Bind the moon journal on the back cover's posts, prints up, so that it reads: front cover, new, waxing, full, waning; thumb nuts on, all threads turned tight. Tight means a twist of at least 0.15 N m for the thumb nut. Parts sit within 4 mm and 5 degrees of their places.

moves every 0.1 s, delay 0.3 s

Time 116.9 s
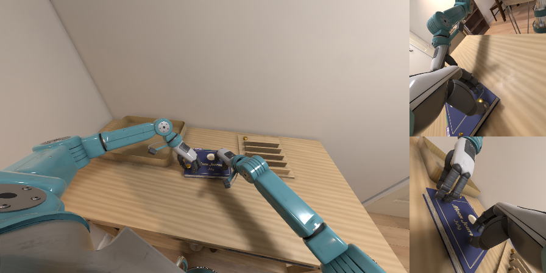C542 R521630347487595527458470586020t516530624i521565626m504565625e577594253 L487631342500600500405500532033t519479625i524430626m506430625e409574312 E528542

Rt501486501 L486501480t499499500
L503502479
L518503487t501500500
L522501507
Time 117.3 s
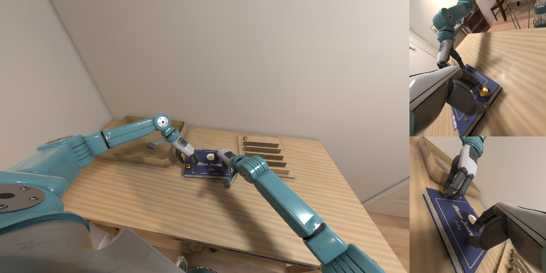C542 R521630346487595527458470586020t516529624i521565626m504565625e577594253 L483630348501600500405501532033t515476624i524427626m506430625e408573312 E528542

L514501523
Rt501486503 L496501525
Rt502486503 L482501516t494494499
L478501496t498497500
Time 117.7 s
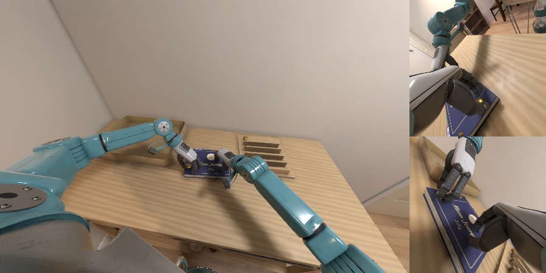C542 R521631346487595527458470586020t515529623i521565626m504565625e577594253 L487631342500600500405500533034t518479625i524430626m506430625e409574312 E528542

L486501481t499499500
L499502487t501500500
L510502500
Rt501486504 L511502506m501504499
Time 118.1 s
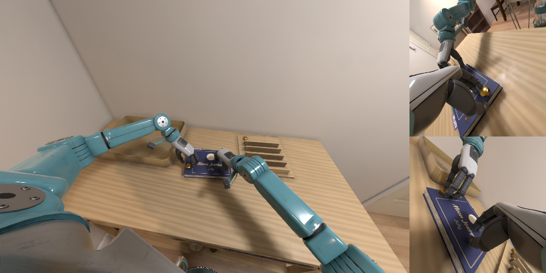C542 R521631346487595527458470586020t516530623i521565626m504565625e577594252 L482630347501600500405501532034t514476624i524425626m506430625e408574311 E528542

hold
hold
hold
hold
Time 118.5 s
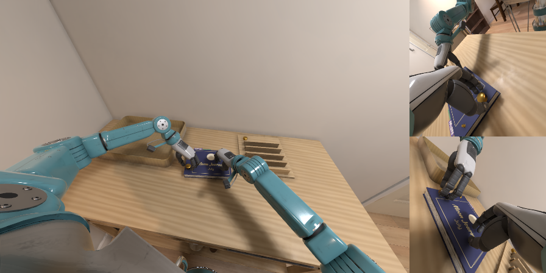C542 R521630346487595527458470586020t515530623i521565626m504565625e577594252 L484630344500600500405500532031t515476624i524430626m506430625e408574311 E528542

hold
L500502503m499500500
R501521499 L499503503
Rt501486501
hold
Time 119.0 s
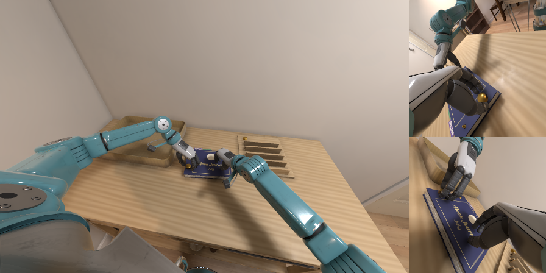C542 R521630346487595527458470586020t515530625i521565626m504565625e577594253 L485631345500600500405500533031t515476624i524430626m507430625e409574311 E528542

hold
Rt501485502
L502501499
L506502490
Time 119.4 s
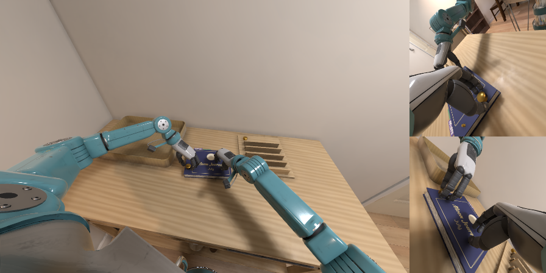C542 R521630346487595527458470586020t515530624i521565626m504565625e577594253 L484631345500600500405500533031t515476624i524430626m506430625e409574311 E528542

L509502491e500499501
Rt502486503 L511501509500499500500e510501507
L506500524500498500500
L491501524500497500500t496495499
L479501509500497500500t497494499
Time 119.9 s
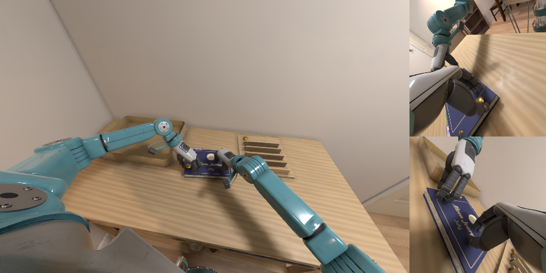C542 R521630346487595527458470586020t515530623i521565626m504565625e577594253 L486631342500600500405500532033t516479625i524430626m506430625e409574311 E528542

L479501489500497500500t499498500
L492502478500498500500
L510502481500498500500t500501500m501500500
L521502494499498500500m501504499
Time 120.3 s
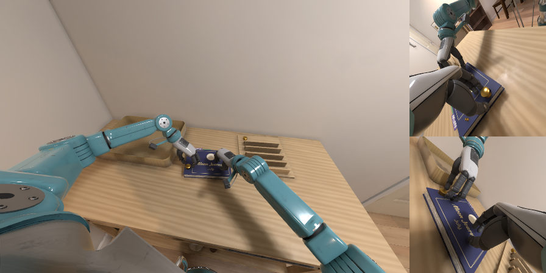C542 R521630346487595527458470586020t516530624i521565626m504565625e577594252 L483631348500600500404500529032t515476624i524428626m506430625e409573312 E528542

Rt501485502 L520501515499498500500
L506502526499498500500
L489501523500497500500t496495500
Rt502485503 L479501508500497500500t497494500
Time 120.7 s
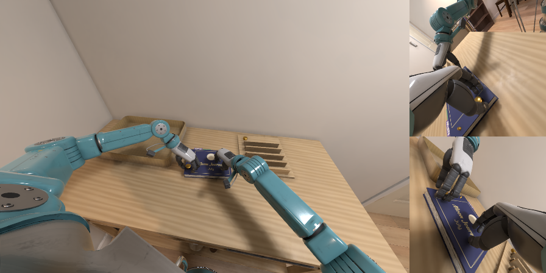C542 R521630346487595527458470586020t515530624i521565626m504565625e577594253 L486631342500600500403500525032t515477624i524430626m506430625e407573310 E528542

L480501488t500498500
L494502477500498500500
L511502481500497500500
L521502495t500501500
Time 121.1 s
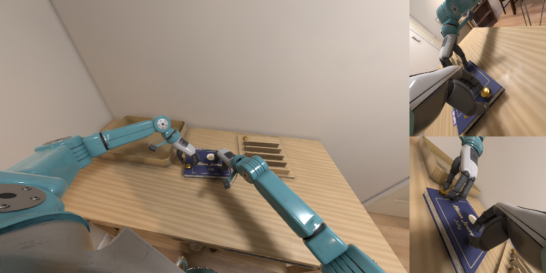C542 R521630346487595527458470586020t515530624i521565626m504565625e577594252 L483631348500600500402500521032t515476625i524428626m506430625e408573311 E528542

L519502516499498500500
L505502526499497500500
L487501523t495495499
L478501506500498500500t496493499
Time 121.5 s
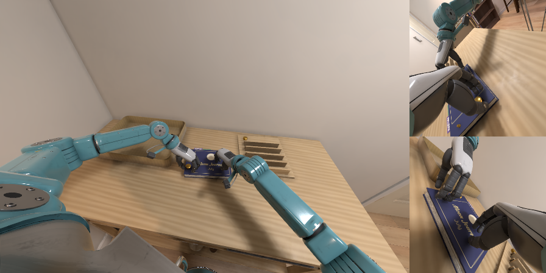C542 R521630347487595527458470586020t515530624i521565626m504565625e577594253 L486631342500600501402500518031t515476624i524430626m506430625e405573310 E528542

L482501486500497500500t499498500
Rt501484502 L496502476
L513502483500498501500t501501500e498498500
L522502497499498501500
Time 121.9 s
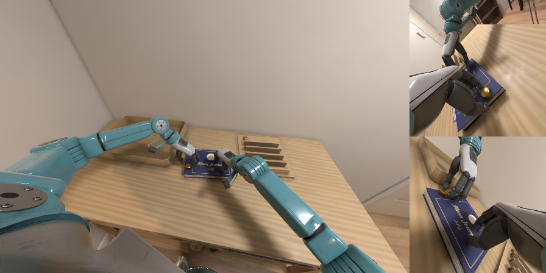C542 R521630346487595527458470586020t516530624i521565626m504565625e577594252 L483631348500600500401500514032t515476624i524428626m506430625e406573310 E528542

L517501518499498500500
L502502526500497500500
L486501521501497499500t496495500
L478501504500498499500t497495499
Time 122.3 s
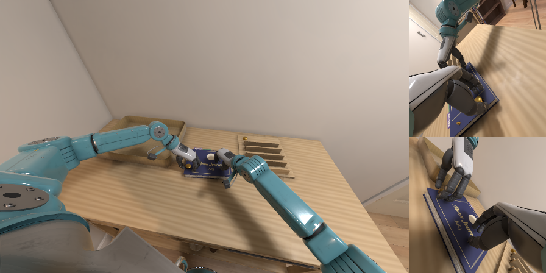C542 R521630346487595527458470586020t515530624i521565626m504565625e577594253 L487631342499600500401499511032t515477624i524430626m506430625e405572309 E528542

L483501485500498500500t499498500
L495502479499498500500
L506503493499498501500
L510503505499498501500t500501500
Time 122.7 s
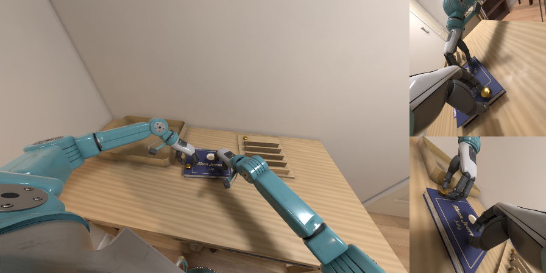C542 R521630346487595527458470586020t515530624i521565626m504565625e577594252 L484631348500600500400500507032t515477625i524430626m506430625e404571309 E528542

L508502508m500504499
Lm500501500
hold
L500501501m500499500
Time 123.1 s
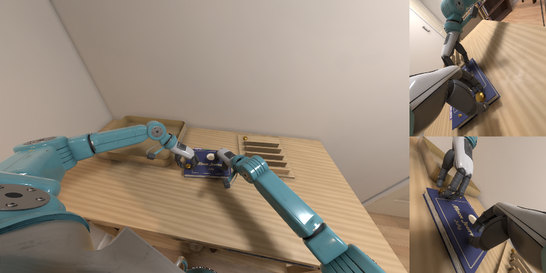C542 R521630346487595527458470586020t515530624i521565626m504565625e577594253 L484631344500600500400500504031t515476624i524430626m506430625e403571308 E528542

L503501498
L509502492
L512503494
L508502512500498499500t501499500
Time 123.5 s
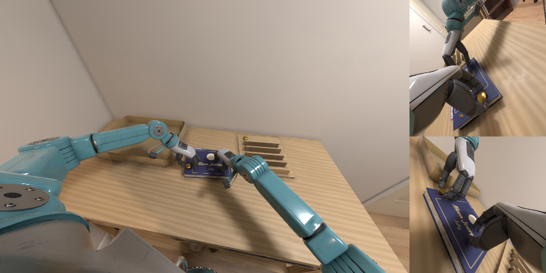C542 R521630346487595527458470586020t515530624i521565626m504565625e577594253 L485631345500600500400500503031t515477624i524430626m506430625e403571309 E528542

L499501524500497499500t501496500
L484501520500496500500t498493499
L478501503500496500500t498492499
L484501484500496500500t499498500
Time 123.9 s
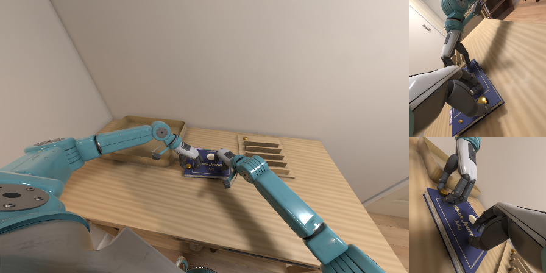C542 R521630346487595527458470586020t515530624i521565626m504565625e577594253 L488631344500600500400500502037t517482625i524430626m506430625e405573309 E528542

L500502476500497500500
L516502485499497500500
Rt501485503 L522502501499497500500t500501500m500504500
L515501521500497500500m500502500
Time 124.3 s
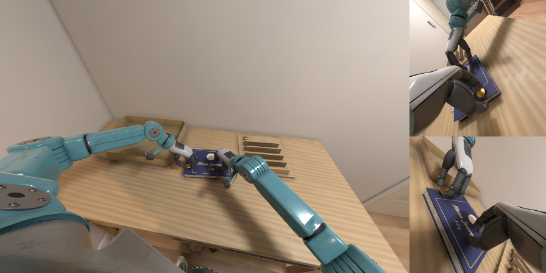C542 R521630346487595527458470586020t515530624i521565626m504565625e577594252 L482631345500600500400500496033t515475624i524425626m506429625e401570307 E528542

L499501526500497500500
L482501518500496500500t496495499
Rt502484502 L477502501500496500500t497493499
L487501482500497500500t499498500
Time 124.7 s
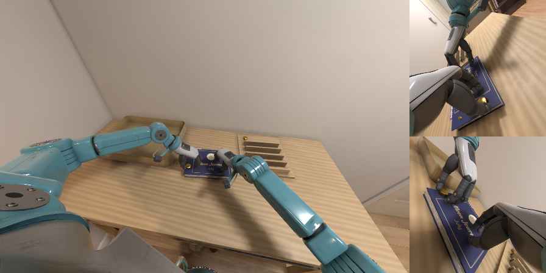C542 R521630347487595527458470586019t515530624i521565626m504565625e577594253 L487631346500600500400500491037t519483625i524430626m506430625e404573309 E528542

L503502477500497500500
L518502487499497500500t500501500
L522502503499497500500e515511509
L512501522500496500500
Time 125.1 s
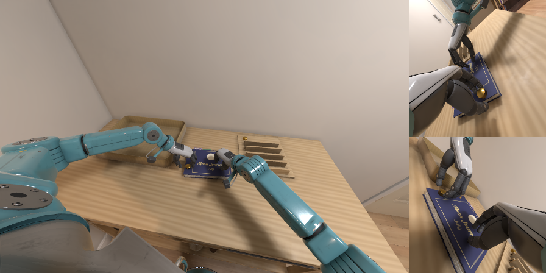C542 R521630346487595527458470586020t516530624i521565626m504565625e577594252 L482631344500600501401500486034t515476624i524427626m506428626e399569306 E528542

L496501526500496500500
L481501516500497500500t496494499
L478502498500497500500t497493499
L488501481500497500500t499498500
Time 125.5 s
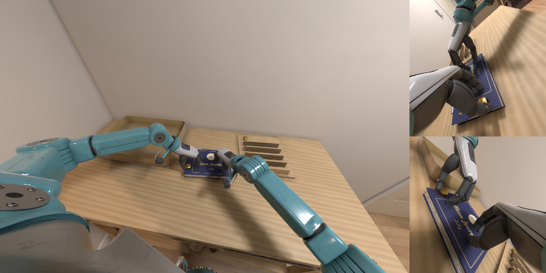C542 R521630347487595527458470586020t515530624i521565626m504565625e577594253 L487631346500600500402500480037t519482625i524430626m506430625e403571308 E528542

Rt501484502 L502501479500497500500
L509502495499497500500t501501500
L509503508499497500500
L505502510
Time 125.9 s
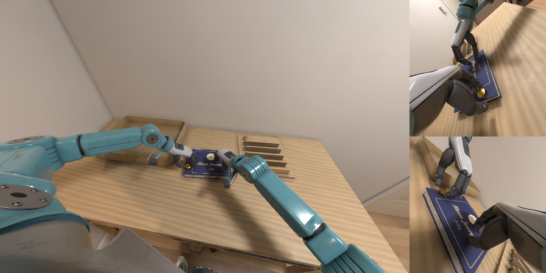C542 R521630346487595527458470586020t516530624i521565626m504565625e577594253 L482631344500600501403501476034t515476624i524426626m506428626e398567305 E528542

hold
hold
L501502501499483501500e498510492
L501503501499465501500e498521485
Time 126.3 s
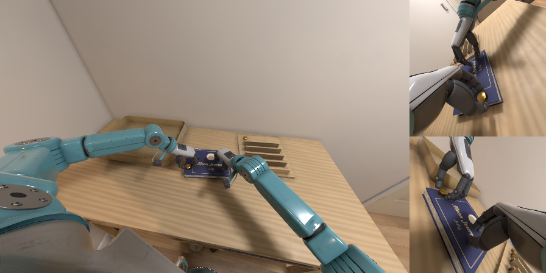C542 R521630346487595527458470586020t515530624i521565626m504565625e577594253 L484631345500600500404500472031t515476624i524430626m506430625e399569306 E528542

L500502501500456500500
L500501502501456500500i500499500
L500501503501470499500
hold
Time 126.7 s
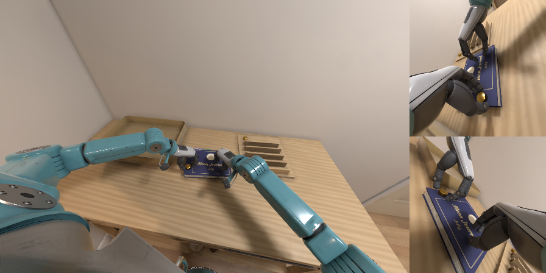C542 R521630346487595527458470586020t515530624i521565626m504565625e577594253 L485632345499600499413499450031t515476624i524431625m506430625e399574303 E528542

L500501502500497500500
hold
hold
L500502501500482501500
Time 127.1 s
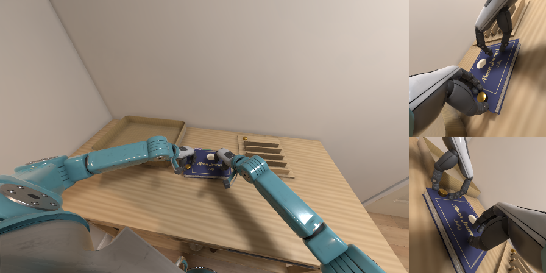C542 R521630346487595527458470586020t515530624i521565626m504565625e577594253 L484631345501600500442501419031t515476624i524430626m506430625e401581300 E528542

L500502501500464501500
L501501502500455500500
L500501502500457500500
L500501501500472500500
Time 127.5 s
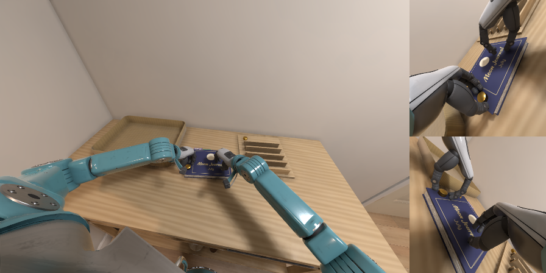C542 R521630346487595527458470586020t515530624i521565626m504565625e577594253 L485631345500600500458500409031t515476624i524430625m506430625e403583299 E528542

hold
hold
Rt501485503
Lt500498500i500503500m500503500
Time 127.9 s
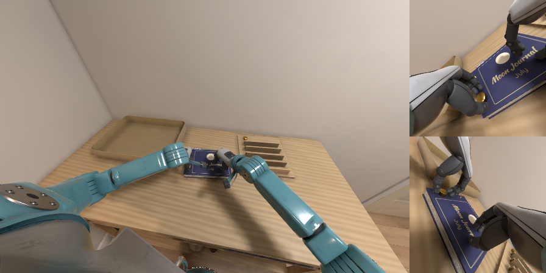C542 R521630346487595527458470586020t515530624i521565626m504565625e577594253 L484631345501600500505500400031t515476624i524430625m506430625e416596297 E528542

Lt500496500i500505500m500505500
L501502502i500505500m500505500
L501502502499501500500t500496500i500506500m500505500
L501501501t500496500i500506500m500505500
Rt501484502 Lt500499500i500506500m500502500
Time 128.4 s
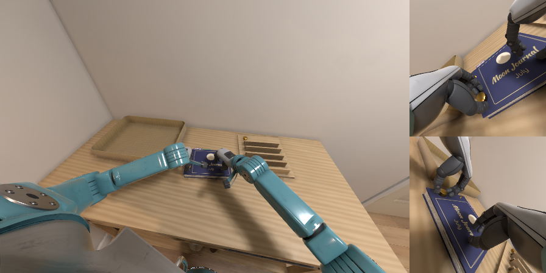C542 R521630346487595527458470586020t515530624i521565626m504565625e577594253 L485631345500600500505500400026t516474624i524433626m506434625e417597297 E528542

L500501502500501500500t500502500i500506500m500500499
Lt500493498i499503498m500504498
L500502501500504500500t501480494i498508497m500510496
L500502501500515500500t502475492i498510496m499512496
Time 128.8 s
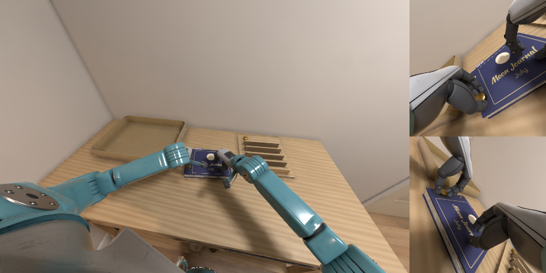C542 R521630346487595527458470586020t515530624i521565626m504565625e577594253 L485631345500600500504500400020t516472624i524439626m506436626e417597298 E528542

L500501501499527500500
L500501501499532500500m499512495
L499501501500531500500t502475490i497512495m500513494
L499501502500520500500t502472489i497513495m500515493
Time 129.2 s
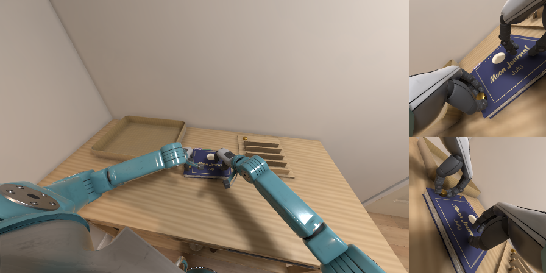C542 R521630346487595527458470586020t515530624i521565626m504565625e577594253 L485631345500600500489500401016t516470624i524440625m506438625e414595298 E528542

Lt502469487i497515494m500516492
Rt501484502
Lt500472489i497513495m500515494
L500501502500502500500t499479492i497509496m500511495
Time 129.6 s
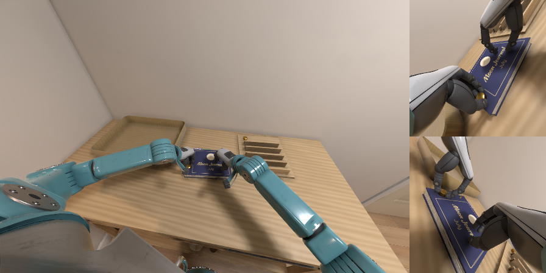C542 R521630346487595527458470586020t515530624i521565626m504565625e577594253 L485631344500600500456500410015t517469624i524440625m506438625e405586298 E528542

L500501502500514500500t499477491i497510496m500512495
L499501501499527500500t500473490i497512496m499514494
L499502501499533500500t500470488i498514495m499515493
Rt501484503 L499501501499532500500t500469487i497515494m499516492
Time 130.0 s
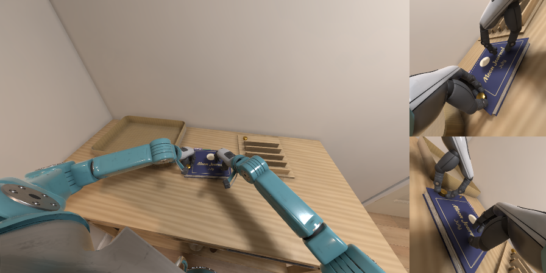C542 R521630346487595527458470586020t515530623i521565626m504565625e577594253 L485631344500600500452500412016t517470624i524441625m506438625e404585299 E528542

L499501502500520500500
L500501502500508499500
hold
L499501503
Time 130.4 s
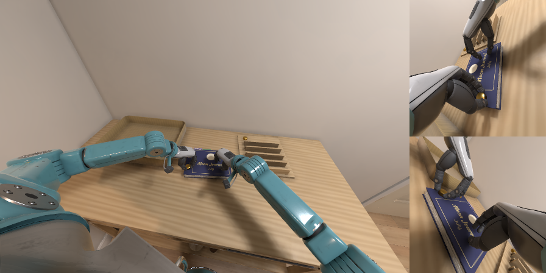C542 R521630346487595527458470586020t515530624i521565626m504565625e577594253 L485631344499600500419499441015t517469624i524441625m506438625e399576301 E528542

Lt500472489i498513495m500515493
L499501503500503501500t500470487i498514494m500516492
L499501502500517501500e500489508
L499502502499533500500
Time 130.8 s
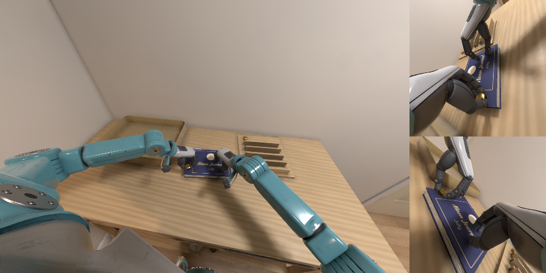C542 R521630346487595527458470586020t515530624i521565626m504565625e577594253 L485631344500600500417500444015t517469624i523441625m506438625e399575302 E528542

L499502502499541500500i497513495
L499501502500543500500
L499501502500535500500
L500501502500518499500
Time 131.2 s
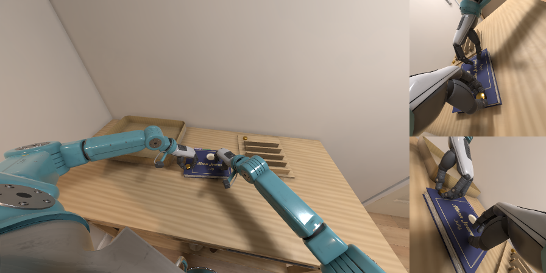C542 R521630346487595527458470586020t515530624i521565626m504565625e577594253 L484631344500600500404500473015t516469624i524441625m508437625e399572304 E528542

L500501502500506500500
hold
hold
Rt501483503 L500501502499511500500
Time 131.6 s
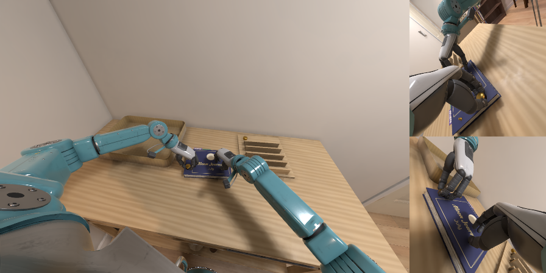C542 R521630346487595527458470586020t515530624i521565626m504565625e577594253 L484631344500600500401500511015t516469624i524441625m508437625e404573308 E528542

L500501502499521500500
L500501502500517500500t500473489i497512495m498516493
L500501502500507500500t500471488
Rt501483502 Lt500470487i497513495m498517492
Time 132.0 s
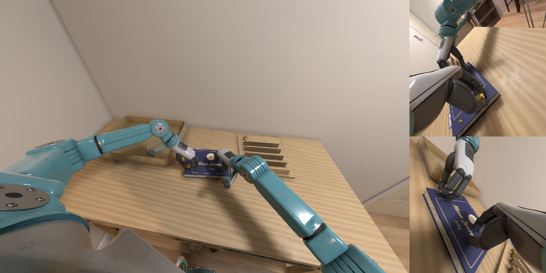C542 R521630346487595527458470586020t515530624i521565626m504565625e577594253 L484631344500600500403500522015t516469624i524441625m508437625e406574309 E528542

hold
Lt500477491i498510496m499513494
Lt500492498i499504499m500505499
Lt500501500i500499500m500499500
Lt500501500i500499500
Lt500501500i500498500m500498500
Lt500502500i500498500m500498500
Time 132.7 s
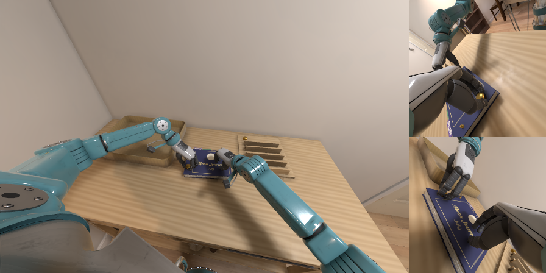C542 R521630346487595527458470586020t515530624i521565626m504565625e577594253 L484631344500600500405500532016t517469624i524441625m506437625e409575311 E528542

Lt499505500i500493500m500494500
Lt498506500i500491500
Lt499504500i499493500m500497500
Rt501483502 L500501502500497500500t499501500
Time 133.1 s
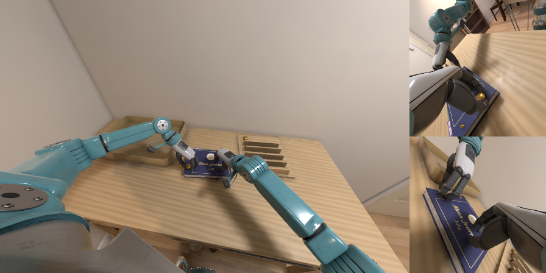C542 R521630346487595527458470586020t515530624i521565626m504565625e577594253 L484631344500600500405500532022t517472624i524437625m506434626e409575311 E528542

L500501503500482500500
L500502503500466500500
L500502502500458500500i500501500
L500501501499457500500
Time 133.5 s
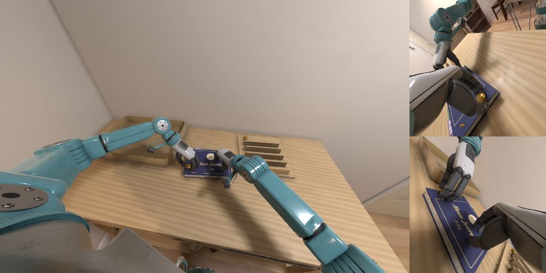C542 R521630346487595527458470586020t515530624i521565626m504565625e577594253 L484631344500600500404500528032t516477624i524430625m506430626e408575310 E528542

L501501500499457500500e489502487
L501502501500457500500
Rt500483502 L501502502500456500500
L500501503500455499500
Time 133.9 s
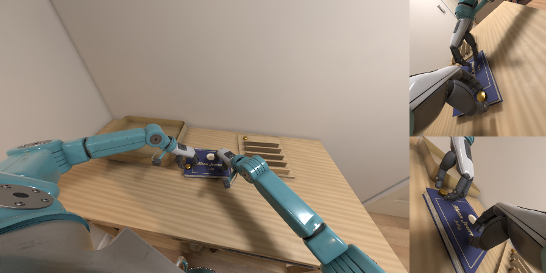C542 R521630346487595527458470586020t515530624i521565626m504565625e577594253 L484631345499600500405499469031t515477624i523430625m506430626e400571305 E528542

L500501503500455499500
L500501502500455500500
L500502502500455501500
L500502502500457501500
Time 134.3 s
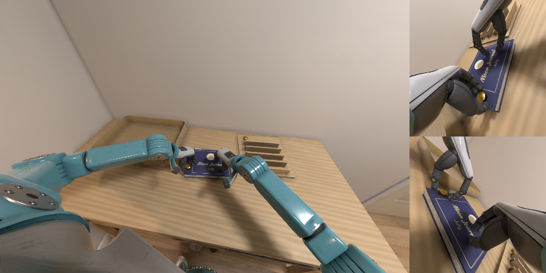C542 R521630346487595527458470586020t515530624i521565626m504565625e577594253 L484631345500600500443500418031t515477624i523431625m506430626e400579301 E528542

L500501501500472501500
L500502501499489501500
L500502501499498501500
hold
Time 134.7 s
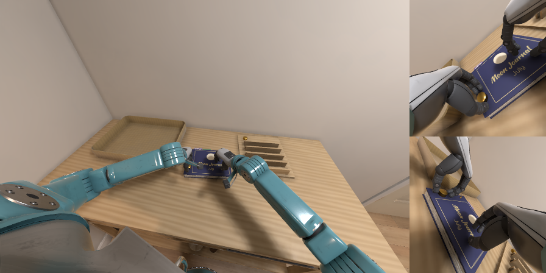C542 R521630346487595527458470586020t515530624i521565626m504565625e577594253 L484631345501600500496500400031t515477624i523431625m506430626e413594298 E528542

Rt501483502 Lt500498500i500502500m500503500
L501502502t500495500i500505500m500506500
hold
L501501502500501501500t500496500i500505500m500506500
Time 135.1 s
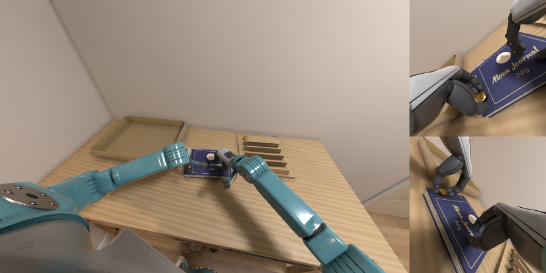C542 R521630346487595527458470586020t515530624i521565626m504565625e577594253 L484631345500600500506500400031t515476624i523431625m506430626e416596298 E528542

Rt501484503 L501501502t500496500i500505500m500506500
L501501502500501500500t500501500i500505500m500501499
Li500505500m500500499
L500502501499501500500t500495499i500502499m500504498
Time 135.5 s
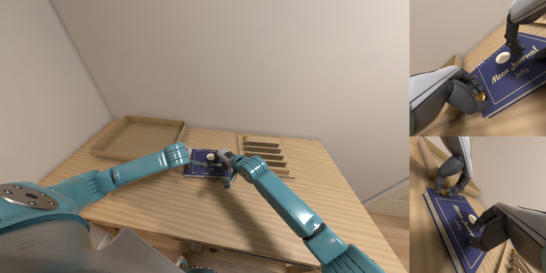C542 R521630346487595527458470586020t515530623i521565626m504565625e577594253 L485631345500600500505500400022t515473624i523435625m506436626e417596298 E528542

L500502501499503500500t501481495i499507497m499511496
L500501501500510500500t502474492i498511496m499514495
L500501501500517500500t502476492i498511496
L500501501500521500500m500513495
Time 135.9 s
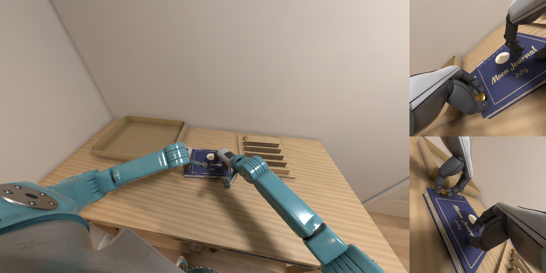C542 R521630346487595527458470586020t515530623i521565626m504565625e577594252 L485631345500600500504500400020t515473624i524439626m506437625e417596298 E528542

L500501501500522500500
L500501501499523500500t499476491i498512496m500513494
L500501501499522499500t499473489i498513495m500514493
L500501501500514499500t499470487i498515494m499516492
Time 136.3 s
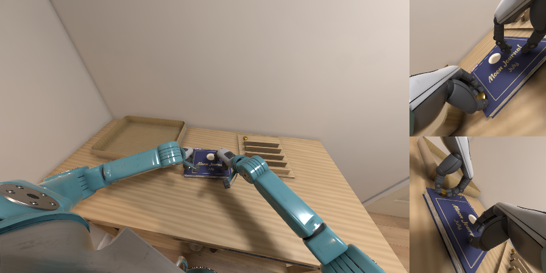C542 R521630346487595527458470586020t515530624i521565626m504565625e577594252 L485631345499600500478500402016t518470624i524439625m506439625e411591299 E528542

Rt501484503 Lt499469487i497516494
L501501501t498469487
L501501502499500500500m500517492
L500501502t497475490i498513495m501514493
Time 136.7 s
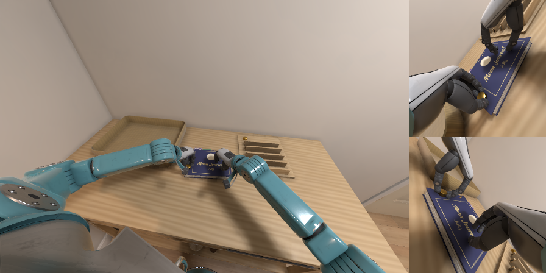C542 R521630346487595527458470586020t515530624i521565626m504565625e577594252 L485631345500600501455500411015t519470624i524440625m506439625e404585299 E528542

Lt497479492i499511496m501512494
L500501501500502500500t497474489i498513495m500514493
L500501501500515500500t498470487i498514494m499516492
L500501501499529500500t498469487i497515494m499517492
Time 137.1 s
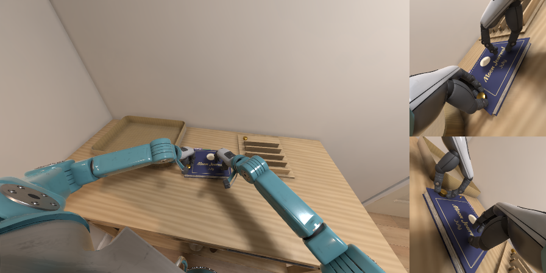C542 R521630346487595527458470586020t515530624i521565626m504565625e577594253 L485631345500600500455500411016t518470624i523440625m506439625e404585299 E528542

L500501501500524500500
L500501502500511500500
hold
hold
